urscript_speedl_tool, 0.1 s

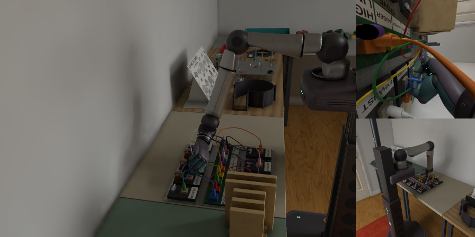R -5 830 1130, -67 69 -27, 27 -11 -96, 2, tips 17 33 107, 18 55 110, 6 45 63, -10 43 56, -22 42 51. Base. Camera 885, -3 46 89, 100 6 0

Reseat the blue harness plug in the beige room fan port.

speedl(in_tool([0.000, 0.000, 0.000, 0.00, 0.00, 0.00]), a=5)
rq_move(255)
set_thumb([0.000, 0.000, 0.000])
set_index([0.000, 0.000, 0.000])
set_middle([0.000, 0.000, 0.000])
set_ring([0.000, 0.000, 0.000])
set_little([0.000, 0.000, 0.000])
set_base([0.000, 0.000, 0.00])
